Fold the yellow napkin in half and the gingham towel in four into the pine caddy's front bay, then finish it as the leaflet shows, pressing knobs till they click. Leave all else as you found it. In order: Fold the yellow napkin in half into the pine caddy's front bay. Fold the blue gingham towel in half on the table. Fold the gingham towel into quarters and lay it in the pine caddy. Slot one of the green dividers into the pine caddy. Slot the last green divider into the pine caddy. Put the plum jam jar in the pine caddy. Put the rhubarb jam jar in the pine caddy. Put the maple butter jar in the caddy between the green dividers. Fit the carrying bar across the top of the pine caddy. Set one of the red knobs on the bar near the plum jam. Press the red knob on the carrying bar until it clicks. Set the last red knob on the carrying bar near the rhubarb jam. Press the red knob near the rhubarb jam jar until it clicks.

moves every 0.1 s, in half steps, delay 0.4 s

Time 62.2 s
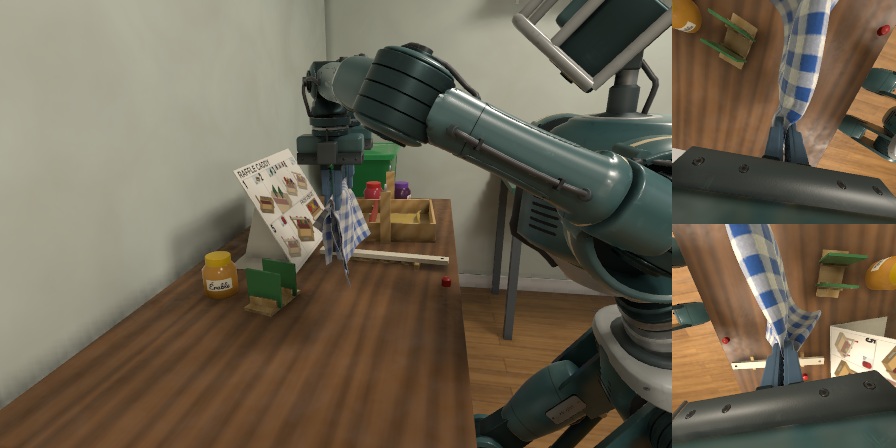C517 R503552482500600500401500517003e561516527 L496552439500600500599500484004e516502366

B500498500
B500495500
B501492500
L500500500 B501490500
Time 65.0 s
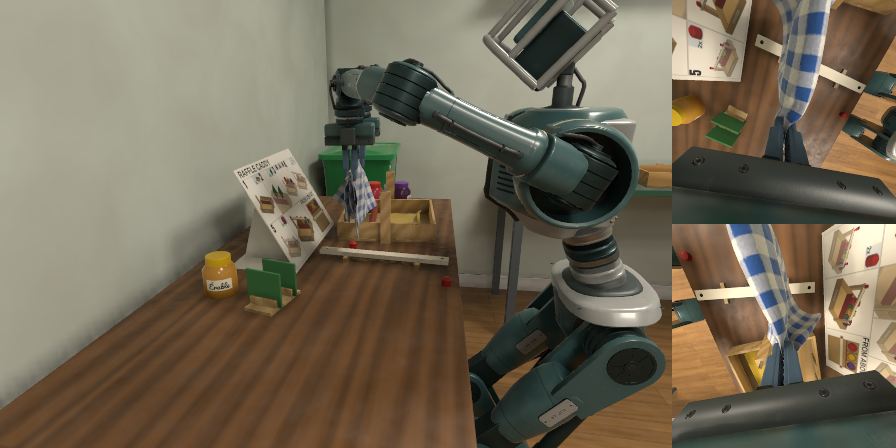C517 R515552553500600500401500516003e572516595 L507552509500600500599500484004e527502435

B503460500
B503461500
B503462500
B503463500
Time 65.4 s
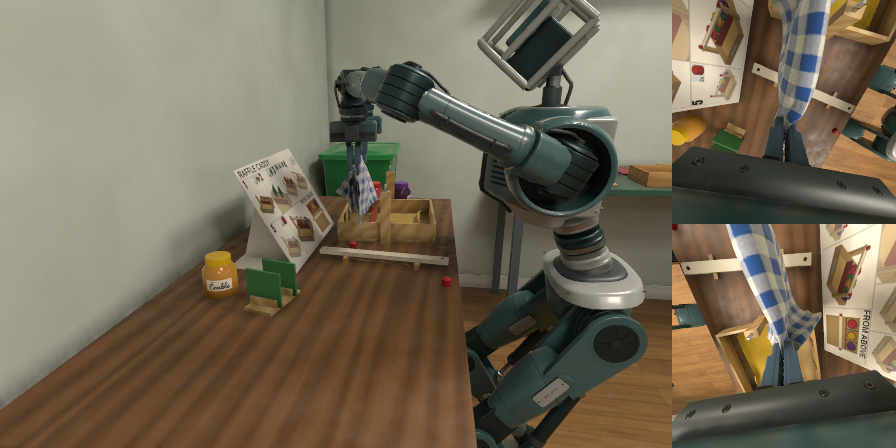C517 R517552570500600500401500516003e575516612 L510552527500600500599500484004e529502452

B502464500
B502465500
B502467500
B503469500
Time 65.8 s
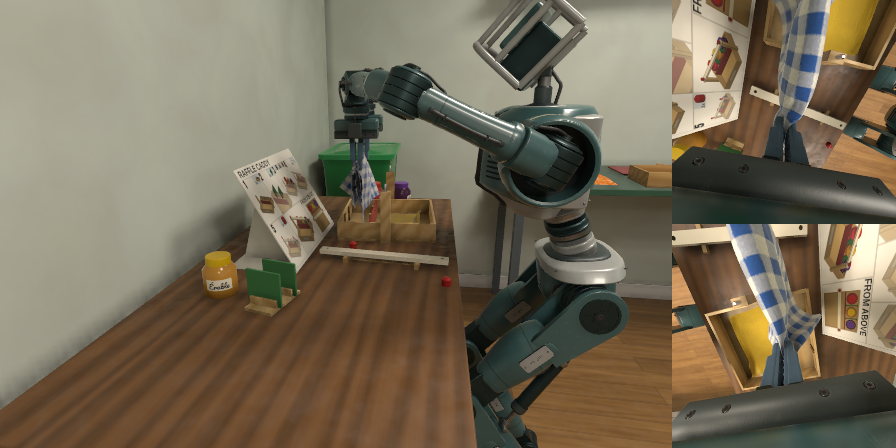C517 R520552586500600500401500516003e577516628 L513552543500600500599500484004e532502468

B503471500
B502472500
B501474500
R502500499 B501476500
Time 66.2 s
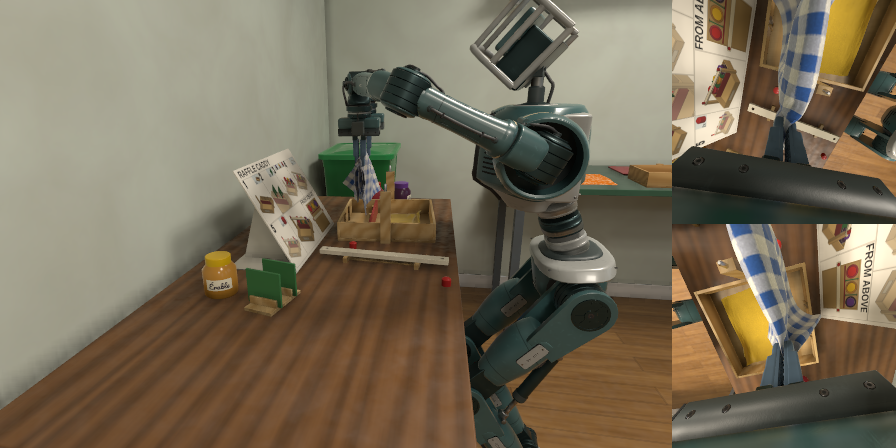C517 R522552598500600500401500516003e579516642 L515552555500600500599500484004e534502482

B502479500
B502481500
B501484500
B501486500
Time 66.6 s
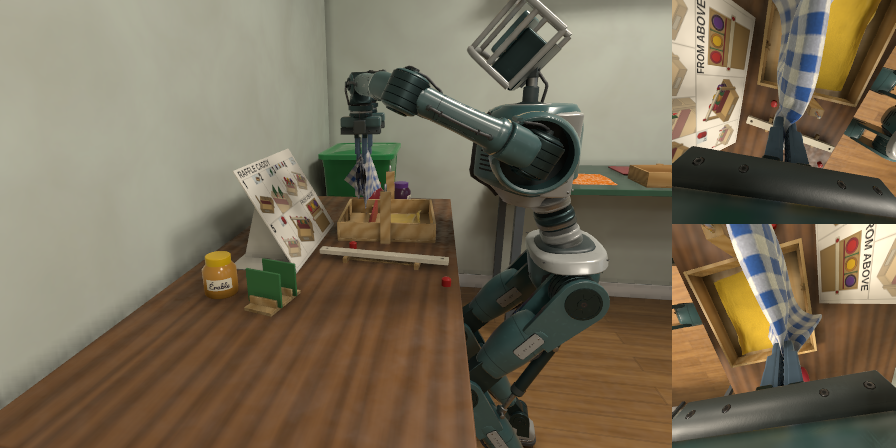C517 R524552609500600500401500516003e581516653 L517552566500600500599500484004e536502493

B501488500
B501491500
B500494500
B500496500
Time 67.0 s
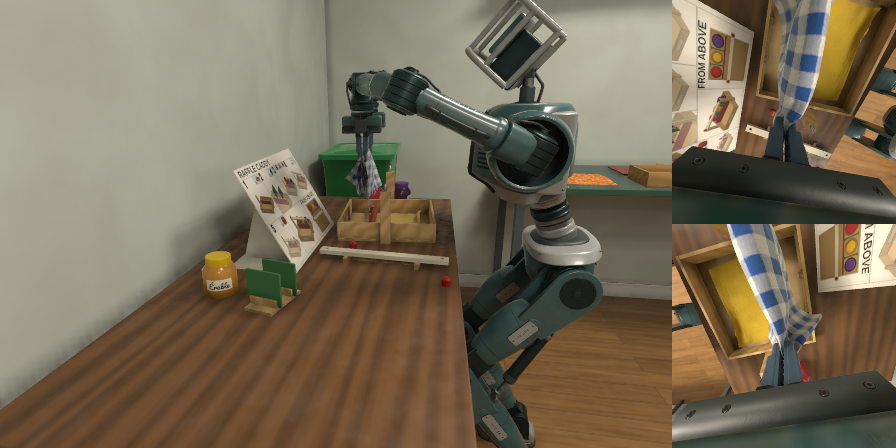C517 R525552617500600500401500516003e582516660 L518552573500600500599500484004e537502500

hold
hold
hold
hold
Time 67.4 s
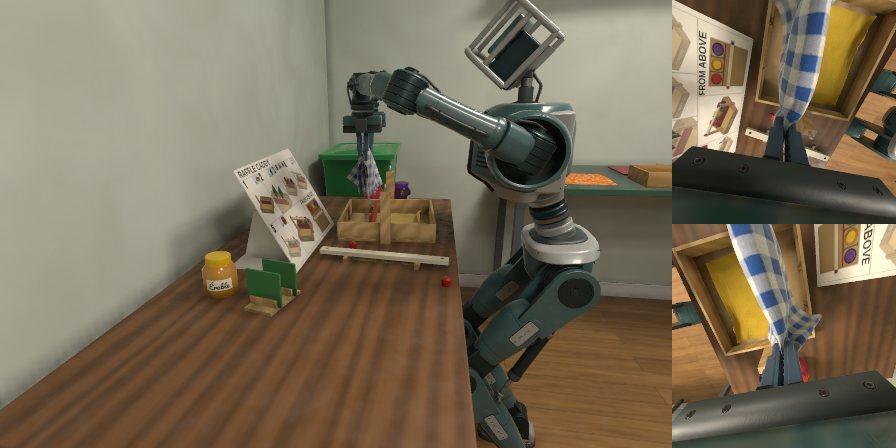C517 R525552619500600500401500516003e583516663 L518552576500600500599500484004e538502503

hold
hold
hold
hold
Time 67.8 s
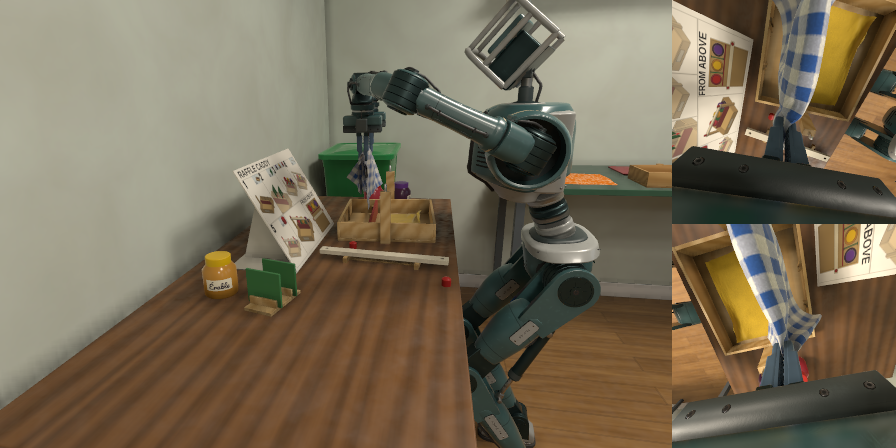C517 R525552619500600500401500516003e583516664 L518552576500600500599500484004e538502503

hold
hold
R500534517 L502532516
R503566533 L505566532
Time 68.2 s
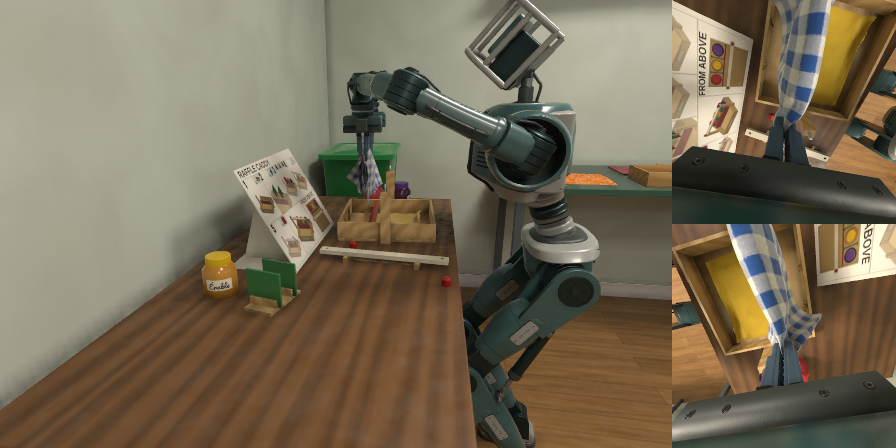C517 R525552619500600500401500516003e583516664 L518552576500600500599500484004e538502503

R514588527 L514586527
R526586508 L526586508e489526500
R542578493 L542580493
R554570491e531524527 L554572491
R561566491 L561566491
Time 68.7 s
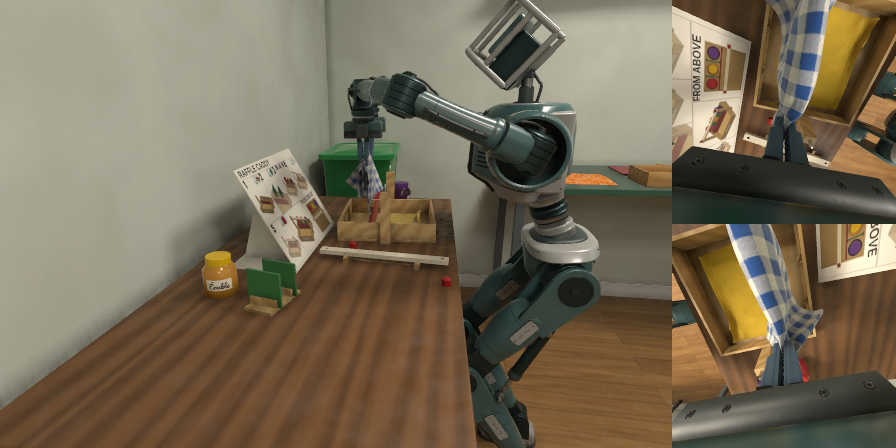C517 R526561623500600500401500516003e586522668 L519561580500600500599500484004e536507507

R562564490 L562564490
R562564490 L562564490
R562564490 L564564490
R562564490 L565562491e497514510
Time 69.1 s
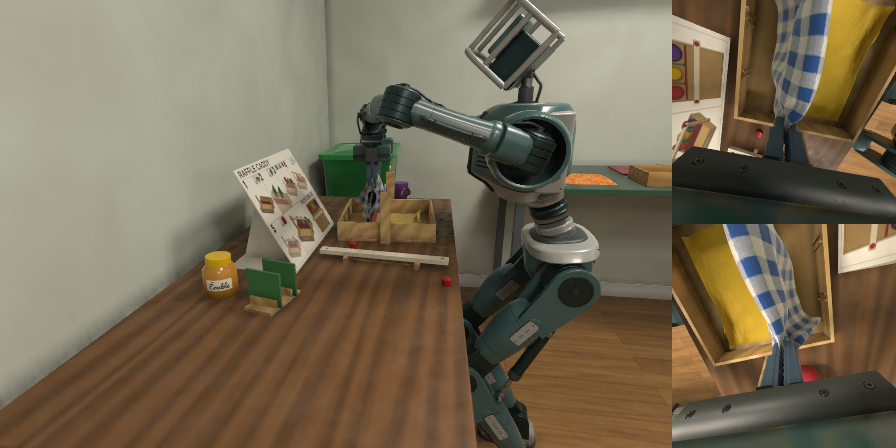C517 R536577622500600500401500516003e592528673 L528577579500600500599500484004e534511504

R562564490 L562562490e499512515
R563564492 L562562490
R561562491 L562562490
R556554490e519518506 L557556492
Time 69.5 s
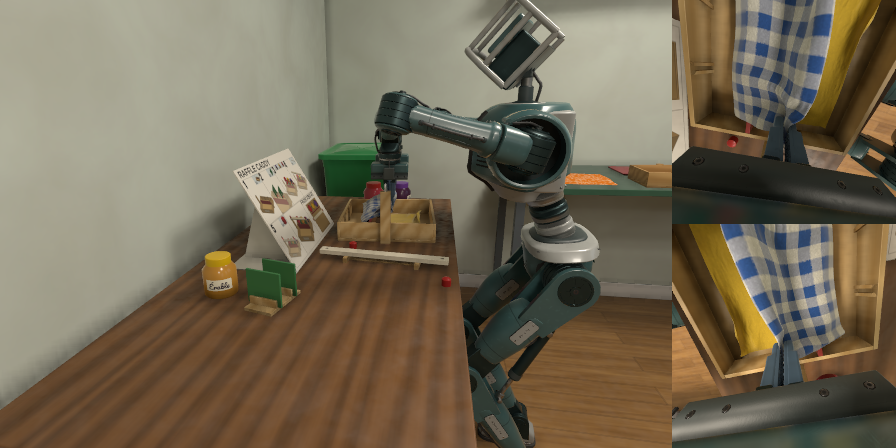C517 R549591620500600500401500516003e598534678 L542591577500600500599500484004e533515505

R546544492e514514503 L547544494
R528526496e510506503 L528526494
hold
hold
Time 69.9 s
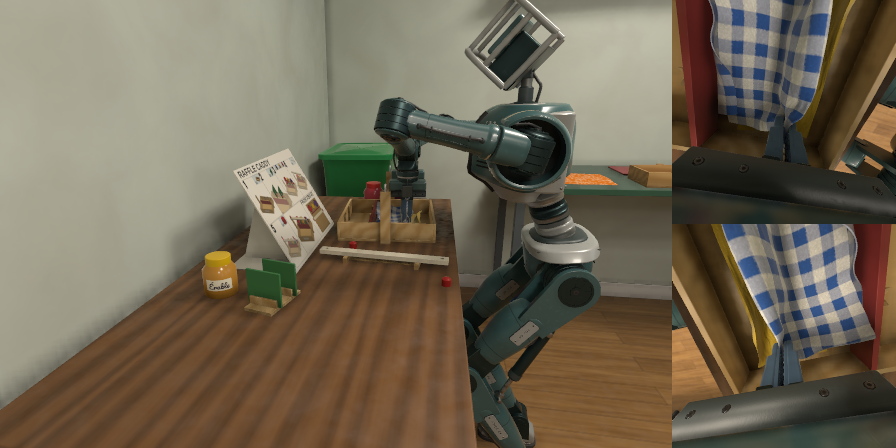C517 R563605617500600500401500516003e604540680 L556605574500600500599500484004e532519510

hold
hold
R503512501501502497515 L499506498497500499513
hold
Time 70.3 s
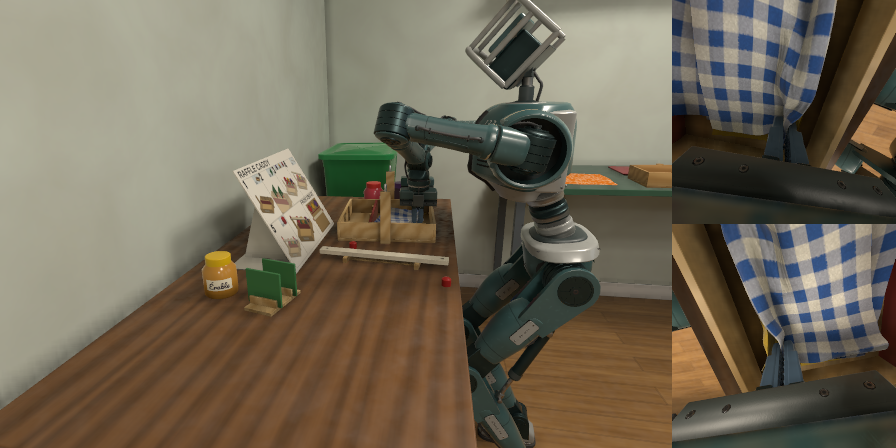C517 R566607617498600500401499516003e605540681 L560608574499600501599501484005e532520511

R501506502499500498500
L498498501
R503490501 L503490501
R510468498 L510470498
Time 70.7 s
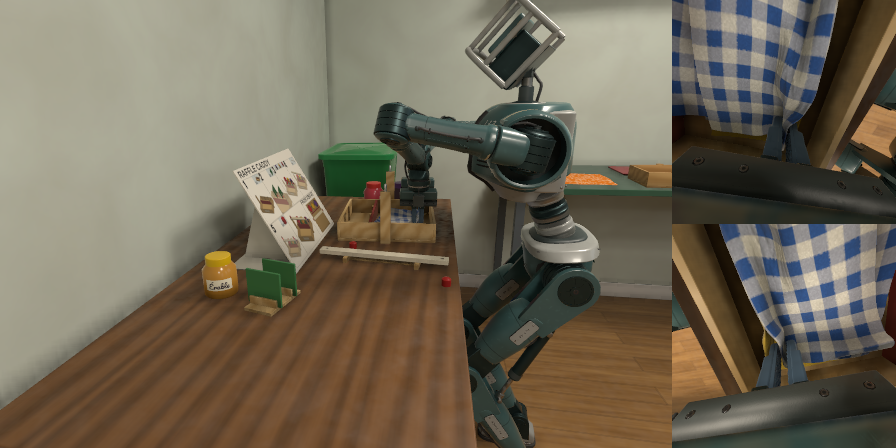C517 R567609617499600500401499516018e605540680 L560609574500600500599500484015e532521511

R515442499500502500500 L515444495
R511416507500506500497 L509418488500498500500
R499408526500516500522 L496418472500492500510
R487416553500532500500 L478440438500482500500e507460419
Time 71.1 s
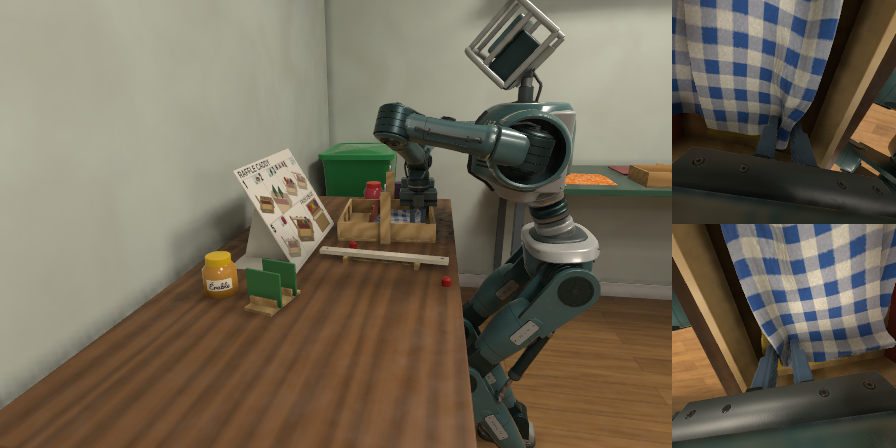C517 R568606617500600500401500516018e606539681 L561606574500600500599500484018e533519511

R478428580499548498500 L465468410500474500500e507474391
R474440592499556498500 L459484398500472500500e511488379
R473446597500560500500 L454492397500472500500e518498379
R475448596500560500500 L447494400500470500500e527506380
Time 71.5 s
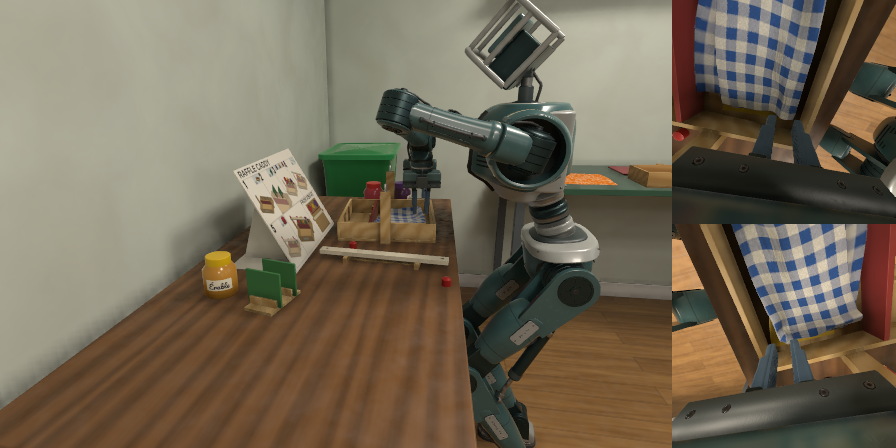C517 R568588622499600500404499528028e613533683 L560591567500600500599500490028e534510501

R474448599500558500500 L440496405499470498500e533512386
R473450597500558500500 L437496408497470499500
R473450597502560499500 L431494410498470501500
R473450597502560499500 L426494414498470501500
